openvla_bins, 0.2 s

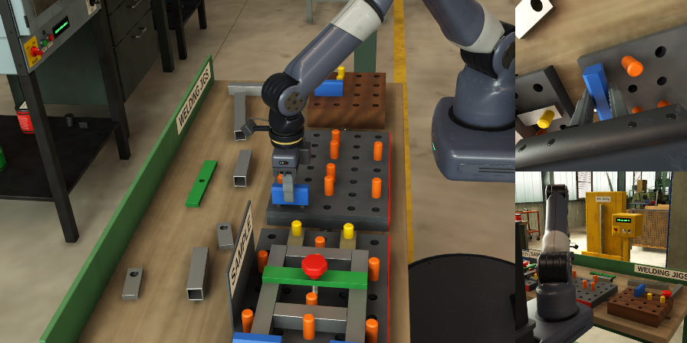R 68 42 1350, 8 83 55, 17 -55 82, 24. Base. Camera 842, -6 -84 -54

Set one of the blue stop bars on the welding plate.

128 134 132 128 128 128 32 128 128 128
